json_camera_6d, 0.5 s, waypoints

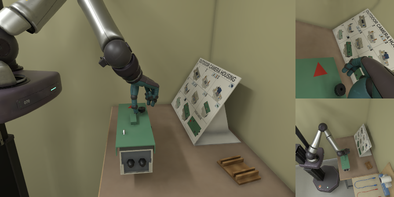R -15 28 742, 4 92 38, 63 -32 71, 64, tips 15 7 124, 24 87 125, 6 87 125, -10 40 64, -22 39 57. Base. Camera 455, 0 -93 -35
{"arm": {"position": [-0.015, 0.028, 0.742], "rotation": [-0.775, -0.214, 0.594, 0.630, -0.321, 0.707], "gripper": 0.064, "thumb": [0.015, 0.007, 0.124], "index": [0.024, 0.087, 0.125], "middle": [0.006, 0.087, 0.125], "ring": [-0.010, 0.040, 0.064], "little": [-0.022, 0.039, 0.057]}, "base": [0.000, 0.000, 0.000]}

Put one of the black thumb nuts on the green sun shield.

{"arm": {"position": [-0.011, 0.024, 0.746], "rotation": [-0.776, -0.216, 0.593, 0.629, -0.351, 0.694], "gripper": 0.072, "thumb": [0.015, 0.000, 0.123], "index": [0.024, 0.087, 0.125], "middle": [0.006, 0.088, 0.125], "ring": [-0.010, 0.040, 0.066], "little": [-0.021, 0.039, 0.059]}, "base": [0.000, 0.000, 0.000]}
